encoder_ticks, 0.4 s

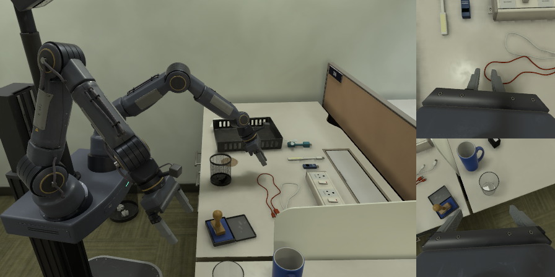R joints -58 35 -78 115 46 26 136, 497 -261 223, 50 -4 -87, -7 -100 0, 110. L joints -2 59 -34 70 37 24 140, 687 350 68, 50 2 -87, 5 -100 0, 25. Torso joints 535. Camera 716 -872 796, -20 87 -45, 98 21 -3
1391,2451,1161,3358,2567,2346,3594,110,2026,2722,1663,2841,2467,2324,3638,25,535

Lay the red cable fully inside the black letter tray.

1392,2451,1162,3357,2567,2347,3595,110,2053,2746,1688,2816,2469,2320,3610,25,535
